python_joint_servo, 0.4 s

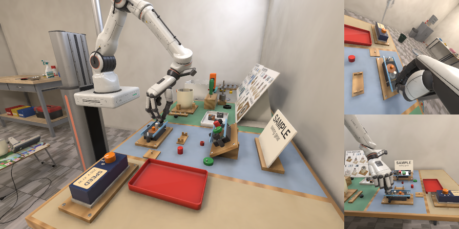R joints 6 30 109 -53 83 124, 491 -159 74, 1 0 -100, -72 -70 0, 2, tips 23 57 173, 34 77 178, 8 83 178, -14 58 89, -30 57 81. Torso joints 559. Base. Camera 775 -805 340, -31 89 -34, 95 32 -3
arm.servo_j([0.097, 0.520, 1.897, -0.929, 1.440, 2.168])
arm.gripper.move(0.002)
arm.move_thumb(0.023, 0.057, 0.173)
arm.move_index(0.034, 0.077, 0.178)
arm.move_middle(0.008, 0.083, 0.178)
arm.move_ring(-0.014, 0.058, 0.089)
arm.move_little(-0.030, 0.057, 0.081)
torso.move(0.559)
base.move(0.000, 0.000, 0.000)

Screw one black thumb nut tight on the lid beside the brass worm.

arm.servo_j([0.096, 0.528, 1.893, -0.921, 1.446, 2.164])
arm.gripper.move(0.023)
arm.move_thumb(0.022, 0.042, 0.176)
arm.move_index(0.034, 0.091, 0.178)
arm.move_middle(0.009, 0.091, 0.178)
arm.move_ring(-0.014, 0.058, 0.092)
arm.move_little(-0.030, 0.057, 0.082)
base.move(0.000, 0.000, -0.001)
